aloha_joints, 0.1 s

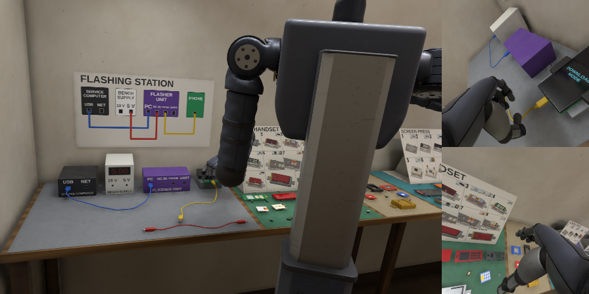R joints 70 44 -76 125 -137 89 -104, 492 -130 1115, 0 0 -100, 100 0 0, 96, tips 15 -12 123, 21 106 124, 4 106 125, -13 107 122, -28 104 102. L joints -1 4 -1 102 -33 -113 104, 372 341 867, 2 1 -100, 39 -92 0, 14, tips 17 -26 106, 17 -68 108, 6 -43 74, -10 -40 66, -22 -39 60. Torso joints 851. Base. Camera -783 142 1341, 95 15 -27, 18 -98 8
[-0.010, 0.066, -0.020, 1.773, -0.576, -1.966, 1.816, 0.15, 0.017, -0.026, 0.106, 0.017, -0.068, 0.108, 0.006, -0.043, 0.074, -0.010, -0.040, 0.066, -0.022, -0.039, 0.060, 1.228, 0.774, -1.329, 2.185, -2.399, 1.561, -1.813, 1.00, 0.015, -0.012, 0.123, 0.021, 0.106, 0.124, 0.004, 0.106, 0.125, -0.013, 0.107, 0.122, -0.028, 0.104, 0.102, 0.851, 0.000, 0.000, 0.000]

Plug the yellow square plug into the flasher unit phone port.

[-0.070, 0.100, -0.031, 1.847, -0.553, -1.945, 1.752, 0.15, 0.017, -0.026, 0.107, 0.018, -0.068, 0.108, 0.006, -0.044, 0.074, -0.010, -0.040, 0.066, -0.021, -0.039, 0.060, 1.228, 0.773, -1.329, 2.185, -2.400, 1.562, -1.813, 1.00, 0.015, -0.012, 0.123, 0.021, 0.106, 0.124, 0.004, 0.106, 0.125, -0.013, 0.107, 0.122, -0.028, 0.104, 0.102, 0.851, 0.000, 0.000, 0.000]
